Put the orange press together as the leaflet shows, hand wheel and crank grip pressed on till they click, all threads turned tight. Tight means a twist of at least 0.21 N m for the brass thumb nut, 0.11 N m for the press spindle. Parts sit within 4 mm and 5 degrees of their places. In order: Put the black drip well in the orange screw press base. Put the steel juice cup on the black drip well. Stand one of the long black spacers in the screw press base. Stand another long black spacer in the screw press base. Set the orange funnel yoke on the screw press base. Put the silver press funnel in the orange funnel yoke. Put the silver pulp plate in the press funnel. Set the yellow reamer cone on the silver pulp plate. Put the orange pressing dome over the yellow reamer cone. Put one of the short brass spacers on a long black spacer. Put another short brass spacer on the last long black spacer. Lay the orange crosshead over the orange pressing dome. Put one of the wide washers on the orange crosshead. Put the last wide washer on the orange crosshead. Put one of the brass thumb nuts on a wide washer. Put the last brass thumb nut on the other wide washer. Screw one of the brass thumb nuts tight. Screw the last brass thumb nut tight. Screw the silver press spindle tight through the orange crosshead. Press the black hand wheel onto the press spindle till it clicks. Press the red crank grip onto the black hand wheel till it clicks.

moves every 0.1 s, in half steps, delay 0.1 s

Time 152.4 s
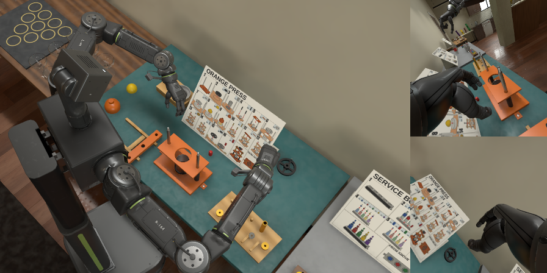C559 R566809420516591539535458584019t512518604i513561605m505536562r492533556l482533550e505787324 L485846493488595471429512569044t513489605i520433605m505432605r492466555l482467550e406791544

L494570639514478497500t500501500i500501500m500501500
L498564641518472496500t500498500i500502500m500502500
L502558642522464496500t500491498i500506499m500505499r500500499l500500499e482510500
L506556642524460496500t500498500i500502500m500501500r500499500l500501500e492510499
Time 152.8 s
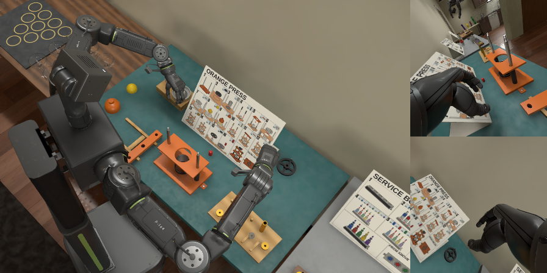C559 R566809420516591539535458584019t512518604i513561605m505536562r492533556l482533550e505787324 L484857514492596475422510562034t513485605i520438605m505438605r492466555l482467550e400796544

L514556641526458496500t500496500i500502500m500502500e504510498
L526560636526458496500t501487497i499507499m500507498r500500499l500500499e526518496
L543562625526458498500t500501500i500499500m500501500r500500501l500499500e549522492
L567562583526458498500m500498501e573522488
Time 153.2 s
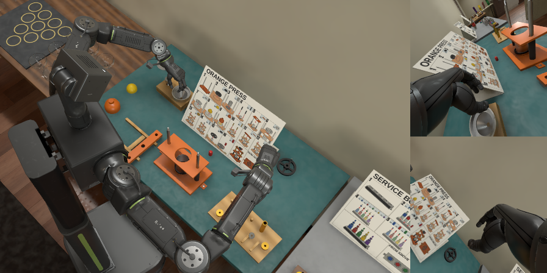C559 R566809420516591539535458584019t512518604i513561605m505536562r492533556l482533550e505787324 L486866536498599485411505545022t513476604i519443605m505442604r492466555l482468550e399797544

L587560535526460500500r500500501
L582558499522470500500
L563552483516478499500
L537536483
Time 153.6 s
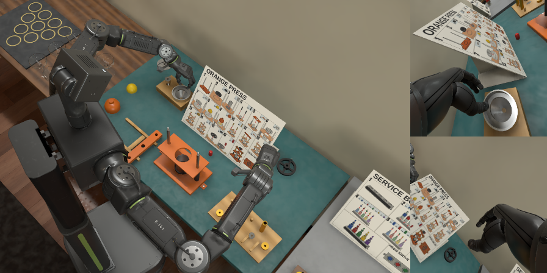C559 R566809420516591539535458584019t512518604i513561605m505536562r492533556l482533550e505787324 L497876547499600496404500527028t513480604i520440605m505440605r492466556l482467550e409799542

L519520486
hold
hold
hold
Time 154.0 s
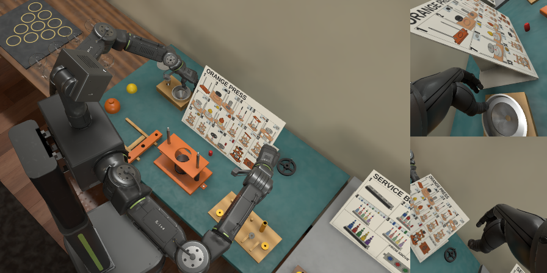C559 R566809420516591539535458584019t512518604i513561605m505536562r492533556l482533550e505787324 L502881545500600500402500522028t513481604i520440605m505440605r492466556l482467550e414801541

L499498494
hold
hold
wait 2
L497510494
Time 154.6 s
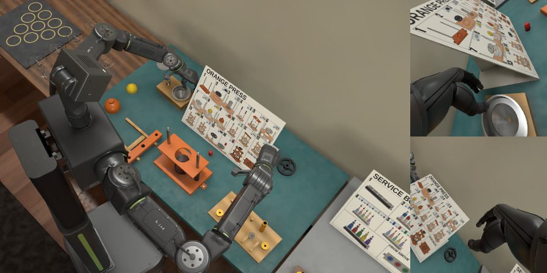C559 R566809420516591539535458584019t512518604i513561605m505536562r492533556l482533550e505787324 L502881545500600500402500522028t513481604i520440605m505440605r492466556l482467550e415801541

L497524492
L499538492
L499544490
L499542492500500500500
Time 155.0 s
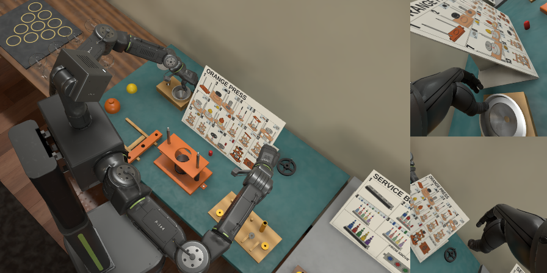C559 R566809420516591539535458584019t512518604i513561605m505536562r492533556l482533550e505787324 L502884545500600500402500522028t513481604i520440605m505440605r492466556l482467550e415803540

L497538492
L496526494
L497514494500500500500
hold
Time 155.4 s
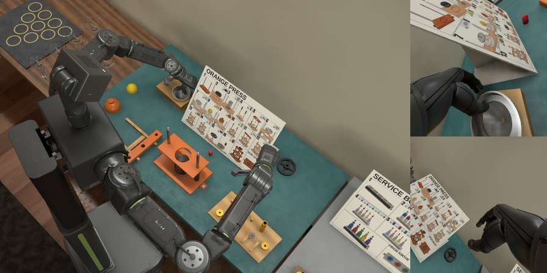C559 R566809420516591539535458584019t512518604i513561605m505536562r492533556l482533550e505787324 L502890545500600500402500522028t513481604i520440605m505440605r492466556l482467550e417807538

hold
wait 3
L498496496
L498494496
hold
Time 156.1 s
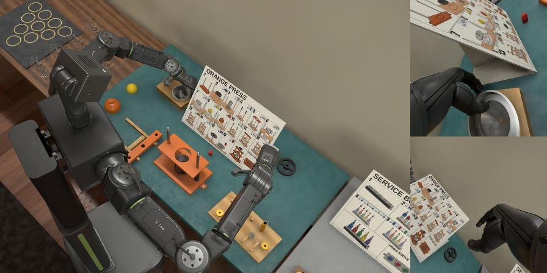C559 R566809420516591539535458584019t512518604i513561605m505536562r492533556l482533550e505787324 L502891544500600500402500522028t513481604i520440605m505440605r492466556l482467550e417808538

hold
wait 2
Lt500495500i500504500m500505500
hold
Li500504500m500505500
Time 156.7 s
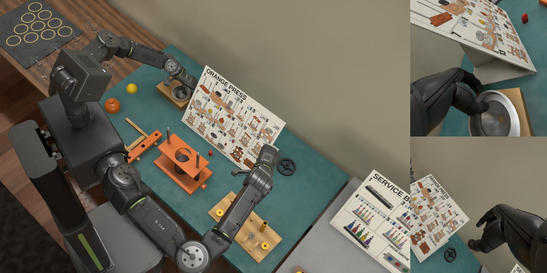C559 R566809420516591539535458584019t512518604i513561605m505536562r492533556l482533550e505787324 L502891545500600500402500522027t513480604i520441605m505441605r492466556l482467550e417808538

Lt500496500i500504500m500505500
Li500504500m500505500
Lt500497500i500504500m500505500
Lt500497500i500504500m500505500
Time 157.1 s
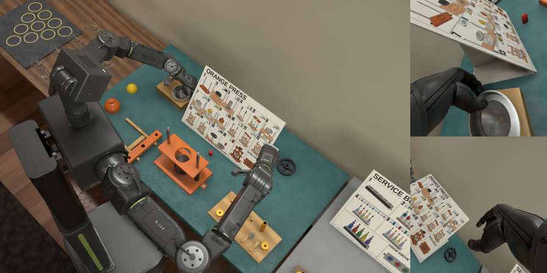C559 R566809420516591539535458584019t512518604i513561605m505536562r492533556l482533550e505787324 L502891545500600500402500522015t513474604i520446605m505448606r492466556l482467550e417808538

Lt500496500i500504500m500505500
Lt500496500i500505500m500506500
Lt500496500i500505500m500506500
Lt500496500i500505500m500501499
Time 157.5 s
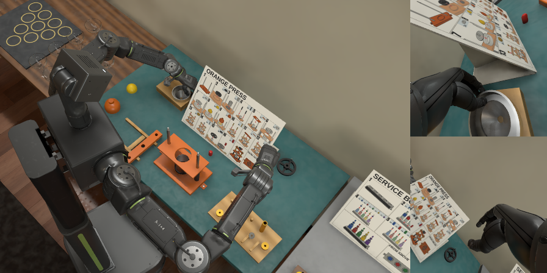C559 R566809420516591539535458584019t512518604i513561605m505536562r492533556l482533550e505787324 L502891545500600500402500522006t513471604i520451605m505454606r492466556l482467550e417808538

Lt500496500i500505500m500499499
Lt500493498i499503499m500505498
Lt502479490i498510495m499513494r500500498l501500498
Lt505467480i496516491m498519489
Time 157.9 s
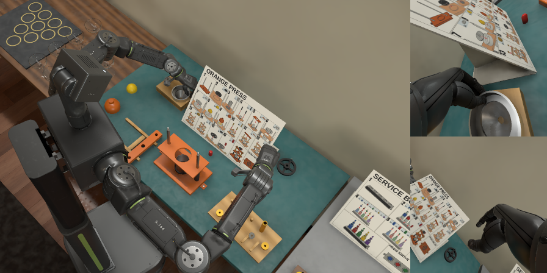C559 R566809420516591539535458584019t512518604i513561605m505536562r492533556l482533550e505787324 L502890544500600500402500522000t513468605i520455606m505455605r492466556l482467550e417808538

Lt506465477i496517490m498519487r500500497
Lt506465477i495517490m498520487l500500498
Li496518490r500500498
Lt505466478r500500498l500500498
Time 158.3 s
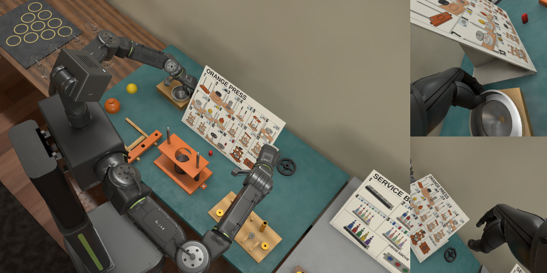C559 R566809420516591539535458584019t512518604i513561605m505536562r492533556l482533550e505787324 L502891544500600500402500522000t513466604i519456605m505457605r492466553l482467548e417808538

Lr500500498l500500498
hold
Lm498519487r500500498l500499498
hold
L498486496r500500498l500499498
L498466496e504482506
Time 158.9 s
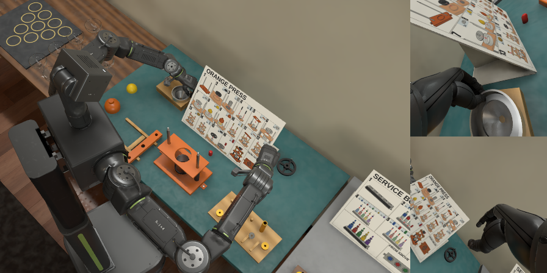C559 R566809420516591539535458584019t512518604i513561605m505536562r492533556l482533550e505787324 L502891545500600500402500522000t513466604i519456605m505458605r492466549l482466544e417808538

L500448496e501468510
L500436496r499499499
L500442496
L498460496
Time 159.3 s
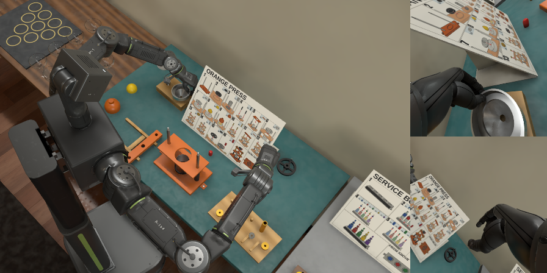C559 R566809420516591539535458584019t512518604i513561605m505536562r492533556l482533550e505787324 L502885545500600500402500522000t514466604i519456605m505458605r492466548l482465543e416803540

L498478496
hold
hold
hold
